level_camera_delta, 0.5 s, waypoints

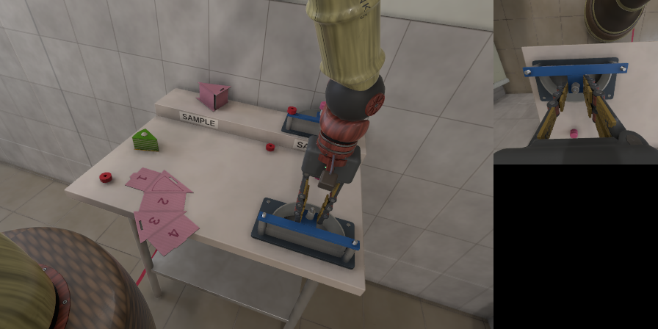R 177 432 366, 1 100 0, -95 1 30, 32. Camera 515, 5 64 77, 100 -8 0

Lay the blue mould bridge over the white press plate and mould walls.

R500502500501501501468
